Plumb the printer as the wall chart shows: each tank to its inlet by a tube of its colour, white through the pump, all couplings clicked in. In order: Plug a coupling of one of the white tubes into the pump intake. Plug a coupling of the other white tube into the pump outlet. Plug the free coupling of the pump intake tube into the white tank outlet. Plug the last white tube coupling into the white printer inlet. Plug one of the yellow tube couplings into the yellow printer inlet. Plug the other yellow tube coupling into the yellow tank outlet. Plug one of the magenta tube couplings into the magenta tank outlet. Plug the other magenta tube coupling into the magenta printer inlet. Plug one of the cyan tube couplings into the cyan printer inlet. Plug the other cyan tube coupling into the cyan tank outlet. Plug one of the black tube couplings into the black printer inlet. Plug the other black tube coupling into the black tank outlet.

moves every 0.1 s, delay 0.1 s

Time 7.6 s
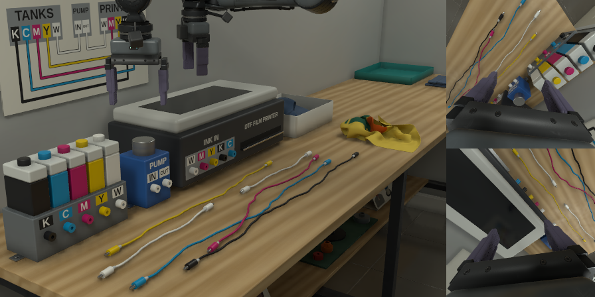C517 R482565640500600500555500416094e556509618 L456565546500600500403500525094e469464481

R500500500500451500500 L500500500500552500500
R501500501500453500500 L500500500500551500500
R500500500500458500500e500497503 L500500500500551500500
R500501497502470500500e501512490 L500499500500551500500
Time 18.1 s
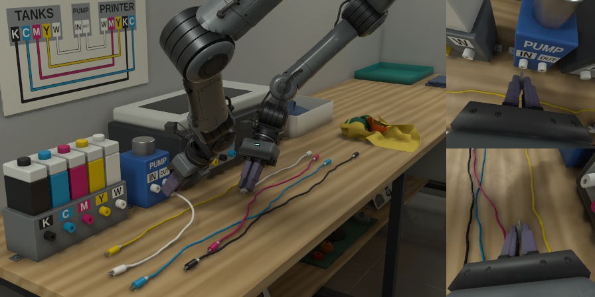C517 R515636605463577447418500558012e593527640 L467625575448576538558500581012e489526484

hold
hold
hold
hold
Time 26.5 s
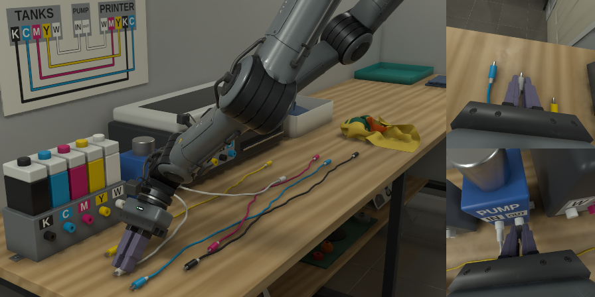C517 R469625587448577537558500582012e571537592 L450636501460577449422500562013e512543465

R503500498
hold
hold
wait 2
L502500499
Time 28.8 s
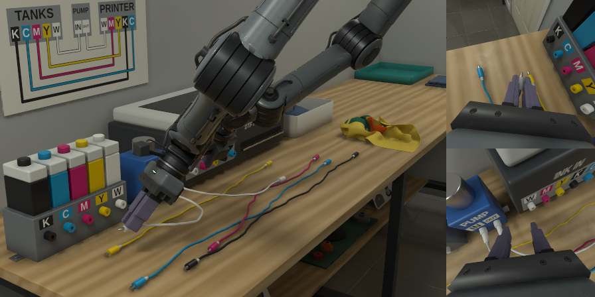C517 R487615594465576555585500553042e580542601 L453621518440576475461500592013e501532456

R524502515500519499500 L501500516501516500500
R524502514500519500500 L500499515501516500500
R524502514500519500500 L501499515500516500500
R525502514501519500500 L502500515500515500500e492492501
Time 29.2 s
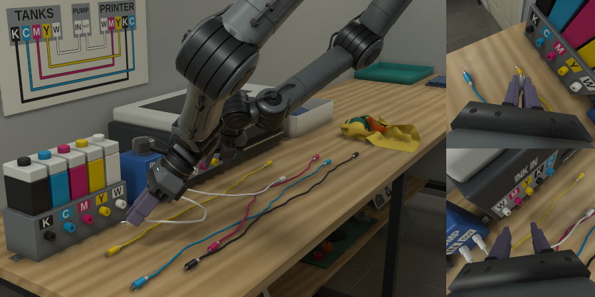C517 R498616601483577562596501526042e581542602 L453620525436577490485500599013e495526456

R525502514501519500500 L501500515500515500500
R524503513500519499500 L502500515500516500500
R524503513500519499500 L501499517501516500500
R524502513500518500500 L502499516500515500500
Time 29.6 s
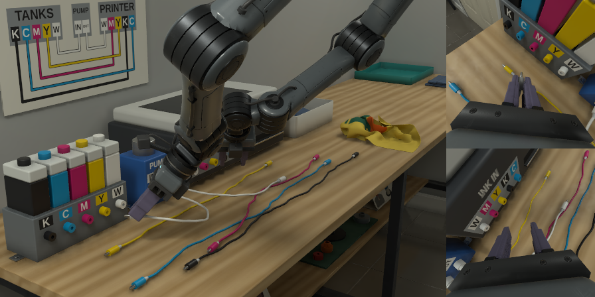C517 R509617607502577564600500497042e582543602 L454620532436576506509500600013e491522457

R525502513500519500500 L503500515500516500500
R525502513500519500500 L503500516500516500500
R524502512500518500500 L501499515500515500500
R524503512500519499503e501501501 L502499516501515499500
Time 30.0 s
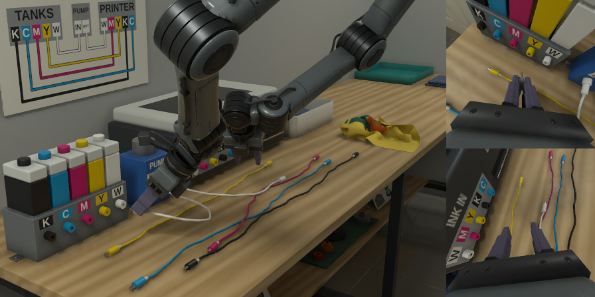C517 R520618612520577561595501469042e584543605 L455620539439576521533500594013e489520458

R524507512500519499500e501502497 L503500516500516499500
R523511511500518500500e503503495 L501501516500515500500
R522514512500517500500 L494507518500512500500
R520515510500516500500 L487511518500508500500
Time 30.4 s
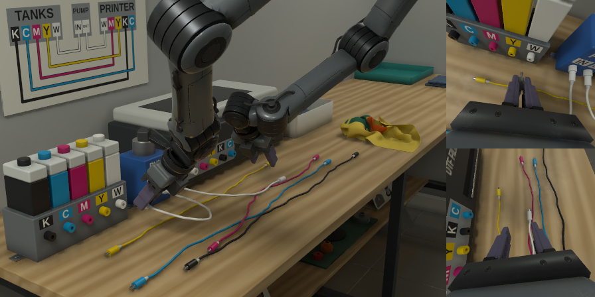C517 R529621617535577554584500446045e585544603 L456620545445577533551500586013e487518459

R515512507501512500500 L486510514500504500500
R510509504500508500500 L490508508
R505505502500504500500 L494504503
L498501501
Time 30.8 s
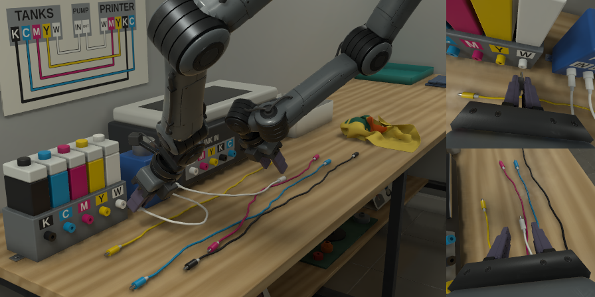C517 R537627620545577546571500430045e586545600 L450625551448577537558500581013e487521466

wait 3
R500500500
hold
L499500500
hold
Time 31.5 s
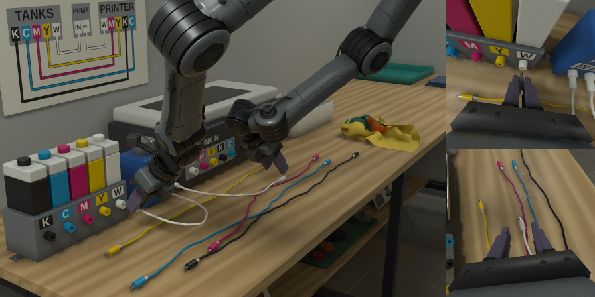C517 R537627621545577546572500430045e586545600 L450625551447577537558500582013e487521466

hold
hold
R504505504500497500478 L498499503
R507511507500494500500 L495499505
R508515509500493500500 L495500505
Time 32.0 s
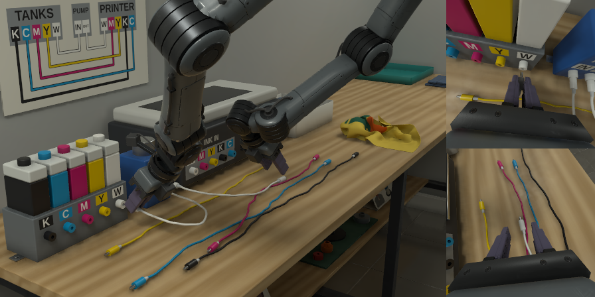C517 R537628621544577547573500431045e587546600 L449625552447577537558500582013e487521466

R506515509500493500500 L495500504
R502511507 L494499503
R498507506 L493497505
R493503505 L492496505
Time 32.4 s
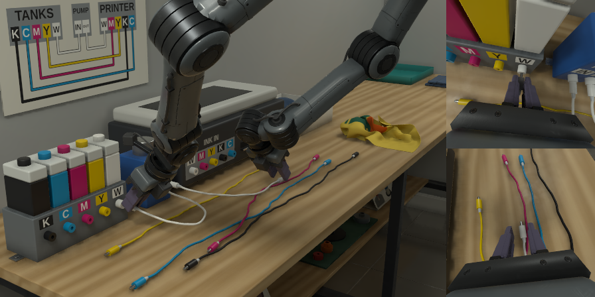C517 R540634625540576551578500438024e590547599 L448625553448577537558500581013e486521468

R493500506 L490496506
R493501505 L489495507
R495503503 L488494508
R495503503 L486494510
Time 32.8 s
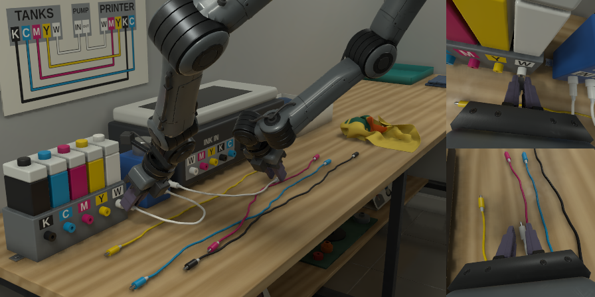C517 R538635626541576550578499438023e587546598 L447625554449578536558501581013e486520469

R495503503500499501476 L484493511
hold
hold
hold
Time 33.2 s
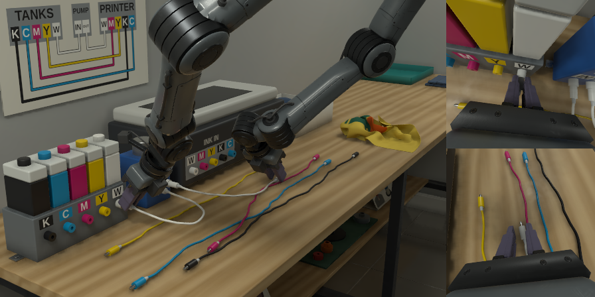C517 R538635626541576550579498438020e586546597 L446625555449579535558501581013e486521470

hold
hold
L488493508
L492495506
L496497503
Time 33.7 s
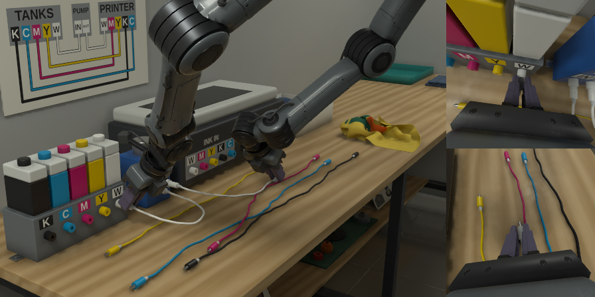C517 R539635626542576550579498438012e586546597 L446625555449579535558501581013e486521470

L500498501
L502499499
L503499498
hold
